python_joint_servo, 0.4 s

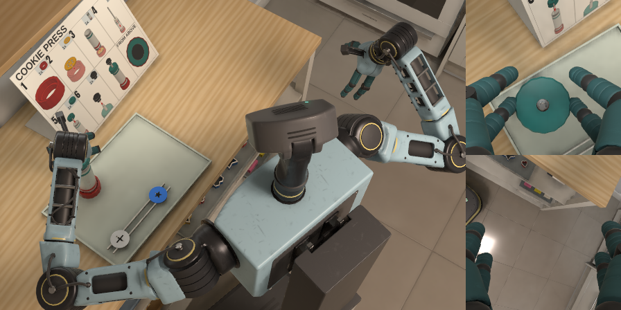R joints -48 41 88 142 -89 107 -132, 255 -445 258, 41 1 -91, 66 -70 29, 112, tips 19 -66 131, 19 66 131, -19 66 131, -19 -66 131. L joints 55 55 -48 109 62 -81 116, 558 231 197, 47 -15 -87, -30 -95 0, 49, tips 19 33 131, 19 -33 131, -19 -36 131, -19 35 131. Torso joints 778. Base. Camera -287 457 1584, 36 -33 -87, -65 -76 1
right.servo_j([-0.839, 0.719, 1.542, 2.485, -1.561, 1.859, -2.302])
right.gripper.move(0.112)
right.move_thumb(0.019, -0.066, 0.131)
right.move_index(0.019, 0.066, 0.131)
right.move_middle(-0.019, 0.066, 0.131)
right.move_ring(-0.019, -0.066, 0.131)
left.servo_j([0.965, 0.961, -0.829, 1.903, 1.085, -1.413, 2.025])
left.gripper.move(0.049)
left.move_thumb(0.019, 0.033, 0.131)
left.move_index(0.019, -0.033, 0.131)
left.move_middle(-0.019, -0.036, 0.131)
left.move_ring(-0.019, 0.035, 0.131)
torso.move(0.778)
base.move(0.000, 0.000, 0.000)

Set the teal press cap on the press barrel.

left.servo_j([0.921, 0.966, -0.843, 1.901, 1.053, -1.364, 2.027])
left.gripper.move(0.050)
left.move_middle(-0.019, -0.012, 0.126)
left.move_ring(-0.019, 0.011, 0.126)
